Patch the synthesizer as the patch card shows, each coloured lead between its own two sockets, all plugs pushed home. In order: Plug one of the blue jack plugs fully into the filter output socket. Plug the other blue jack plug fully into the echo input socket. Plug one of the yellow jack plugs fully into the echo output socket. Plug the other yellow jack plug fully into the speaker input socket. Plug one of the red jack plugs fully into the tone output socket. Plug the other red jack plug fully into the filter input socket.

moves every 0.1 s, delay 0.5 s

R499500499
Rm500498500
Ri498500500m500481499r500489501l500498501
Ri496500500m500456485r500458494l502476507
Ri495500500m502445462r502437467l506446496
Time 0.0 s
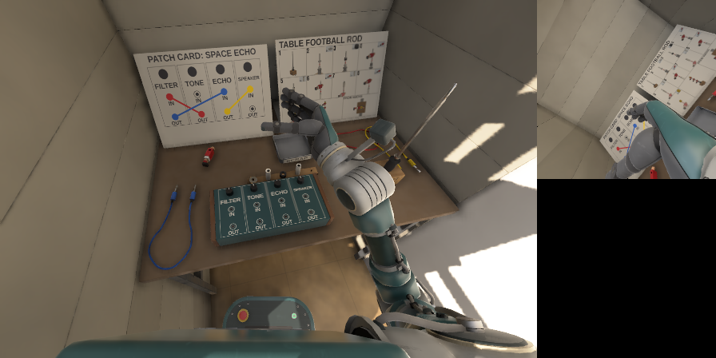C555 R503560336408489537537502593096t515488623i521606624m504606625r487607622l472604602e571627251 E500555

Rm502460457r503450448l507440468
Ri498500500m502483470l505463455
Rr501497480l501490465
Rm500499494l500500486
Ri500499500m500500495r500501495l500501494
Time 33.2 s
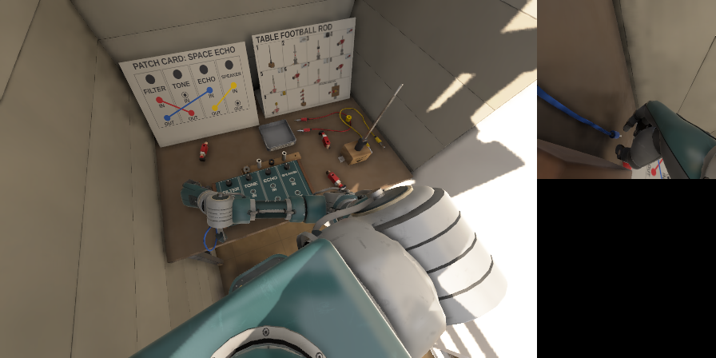C563 R439657320495568573400503491014t515526624i515567625m507544574r490540566l478539559e547625291 E470563

Rt500504500i501494500
Rt500504500i501493500
Rt500502500i501496499
Rt501507498i502489497m500500499
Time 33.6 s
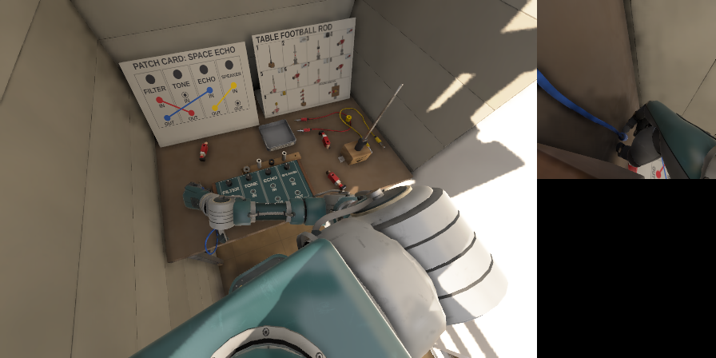C563 R439661320495568573400502491009t515530624i515564625m507544574r490540566l478539559e547626289 E470563

Rt501515495i503481493m500500497r500500498l501501498
Rt502521491i505475489r500500497
R501500500t502520492m500500497r500500497l501500497
R501496499t502520492i505476490m500500497r500500497l500500498
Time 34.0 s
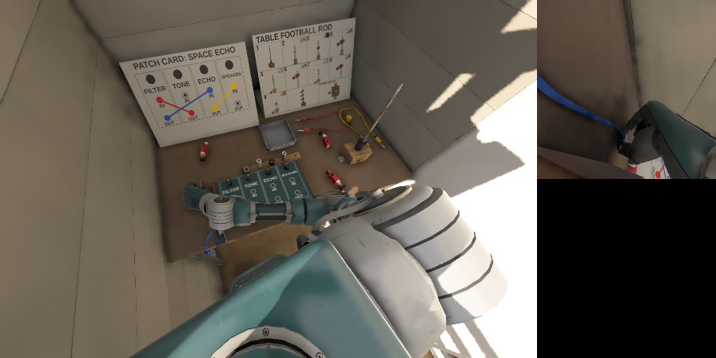C563 R439661320494568573400502491004t515534625i515562627m506544574r490540566l478539559e547626289 E470563

R501491499m500500497r500500497l500500498
R500486499t501514495i503483494m500500497r500500497l500500498
R500482499t500508498i502488497m500500497r500500497l500501498
R500482499i502488496m500500497l500501498
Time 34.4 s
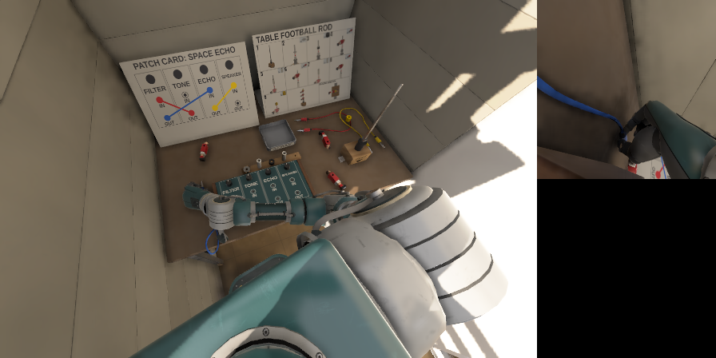C563 R439661320494568573400502491000t516536623i515560626m507544571r490540563l479540557e547626289 E470563

R500487499m500500497r500501498l500501498
Rt500510497m500500497l500501498
hold
Rt501511497i502490497m500501498r499501499l500501499
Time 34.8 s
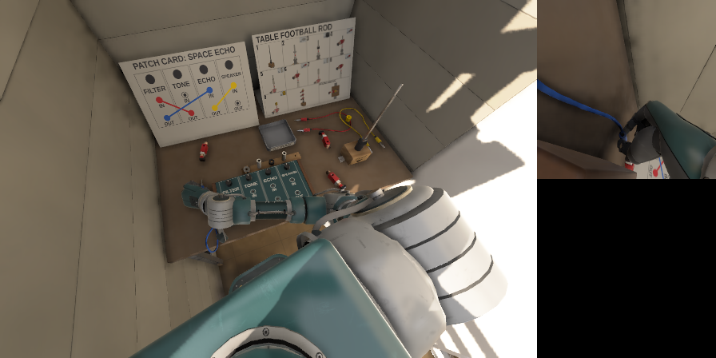C563 R439657320495568573400502491001t516536624i516559626m507544568r491540560l479540554e547625290 E470563

hold
R500495499t501515495i502486495r499501499
R500487499t501515495i502484494r500502499
R501477499498501500500t501516495i503483494
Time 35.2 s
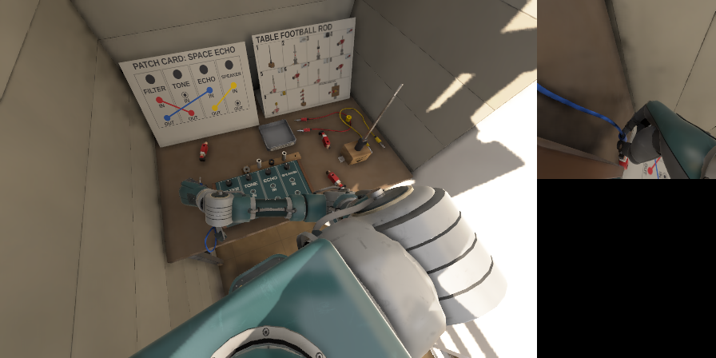C563 R439653320495568573400503491002t515534624i516559626m507544564r491540558l478541552e546625291 E470563

R502471499495504499500
R504469500490507499500
R505470501487509500500
R508471501485510500500e487497509
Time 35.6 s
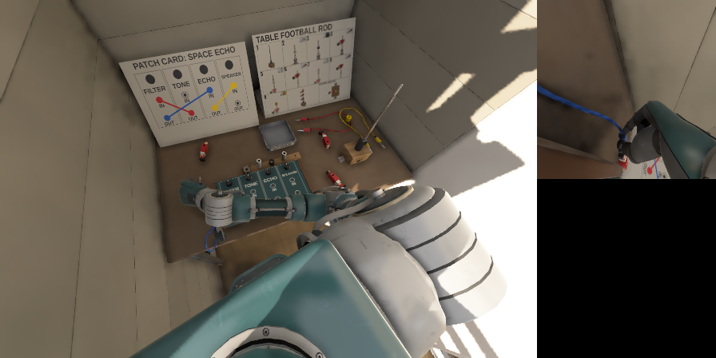C563 R439652320495568573400503491002t516535624i516559626m507545563r490541557l478542551e546625291 E470563

R511473501484511500500
R514474501484511501500
R516477501484511502500
R519479501485511502500
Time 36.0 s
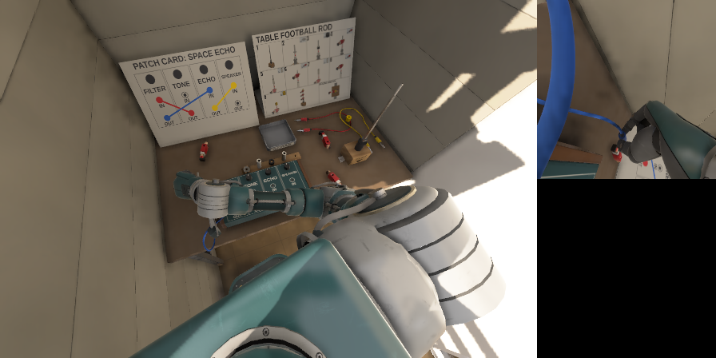C563 R441641320500575566400502497002t516536624i517559626m507545563r490543556l478542551e543624294 E470563

R521481501485511502500
R523484502485511503500t502515495
R524486502485511504500
R526489502485511504500
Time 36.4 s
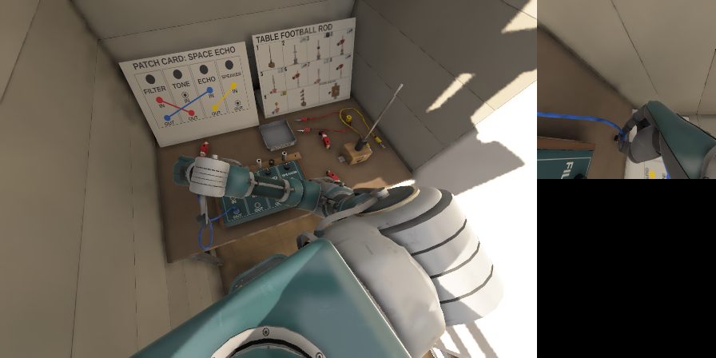C563 R446631320507588547401502511002t516536624i517559626m507545563r490543556l478542551e539623297 E470563

R527490502485511505500
R528492502485511505500
R528493501486511506500
R528495501486511506500
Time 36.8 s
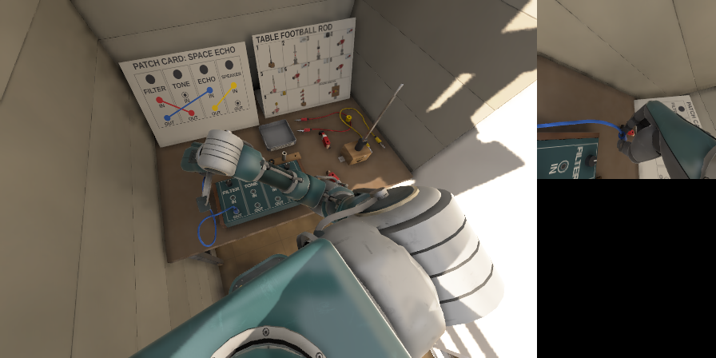C563 R455624320509596526404502526002t516536624i517559626m507545563r490543556l478542551e539623297 E470563

R528496502486511507500
R529497502486511507500
R529498501487511508500
R529500501487510508500
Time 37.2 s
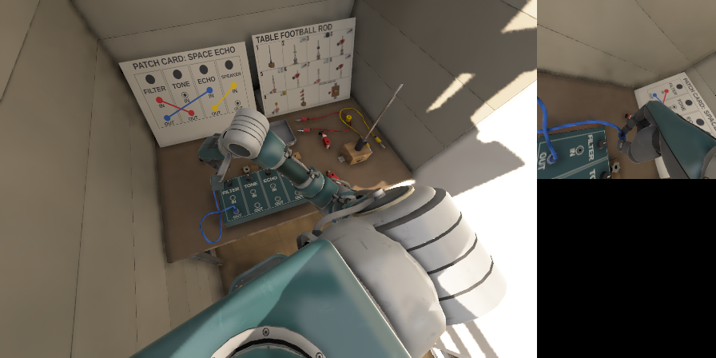C563 R466620320504600504409502541002t516535624i517559626m507545563r490543556l478542551e545624294 E470563

R529501501487510509500
R529502502487511509500
R529504501488511509500
R529506500488511510500e508504465
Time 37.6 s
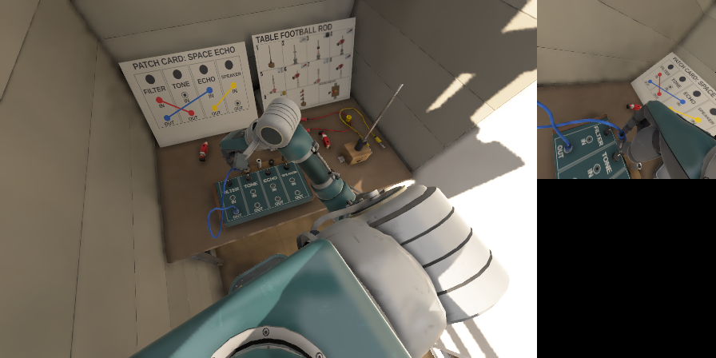C563 R477618320492599485416502554002t516535624i517559626m507545563r490543556l478542551e552625287 E470563

R528509500489510511500
R525514500489510511500
R522518500490510511500
R517521500491510510500
